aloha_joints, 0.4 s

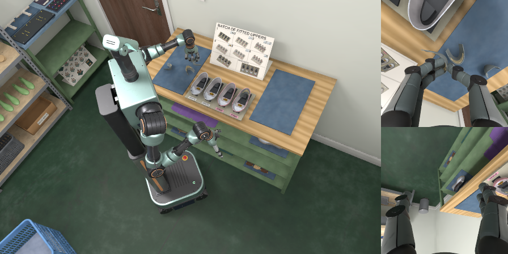R joints -21 9 140 7 -97 -67, 362 -253 201, 37 0 -93, 26 96 10, 126, tips 0 -75 146, 12 74 147, -12 74 147. L joints 5 38 96 35 -99 -11, 443 448 146, 2 6 -100, -97 25 0, 2, tips 0 12 145, 12 -8 146, -12 -8 147. Torso joints 910. Base. Camera 157 -976 1726, 5 50 -86, 94 -33 -14
[0.087, 0.663, 1.676, 0.605, -1.724, -0.197, 0.02, 0.000, 0.012, 0.145, 0.012, -0.008, 0.146, -0.012, -0.008, 0.147, -0.363, 0.161, 2.446, 0.116, -1.698, -1.166, 1.00, 0.000, -0.075, 0.146, 0.012, 0.074, 0.147, -0.012, 0.074, 0.147, 0.910, 0.000, 0.000, 0.000]

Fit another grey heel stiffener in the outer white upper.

[0.104, 0.545, 1.727, 0.471, -1.754, -0.955, 0.00, 0.000, -0.001, 0.139, 0.012, 0.002, 0.142, -0.012, 0.002, 0.142, -0.364, 0.162, 2.446, 0.118, -1.697, -1.165, 1.00, 0.000, -0.075, 0.146, 0.012, 0.074, 0.147, -0.012, 0.074, 0.147, 0.910, 0.000, 0.000, 0.000]
